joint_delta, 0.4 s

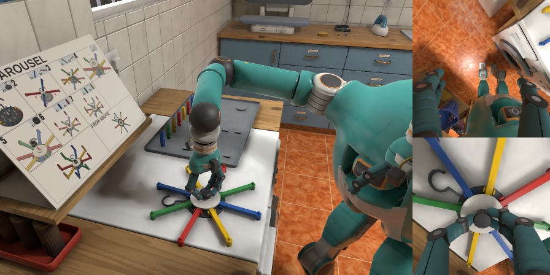R joints 110 74 -74 104 -82 89 48, 513 -233 40, 0 -1 -100, -99 -12 0, 21, tips 0 -19 145, 12 18 146, -12 20 146. L joints 118 64 -43 124 -58 112 6, 346 136 207, 0 0 -100, 0 -100 0, 126, tips 0 75 145, 12 -74 147, -12 -74 147. Torso joints 381. Base. Camera 807 272 589, -43 -73 -54, -86 51 -1

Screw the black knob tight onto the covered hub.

R494498496500495493525485t500523489i500482493m500481493 L500499499498499501499500 B500500500
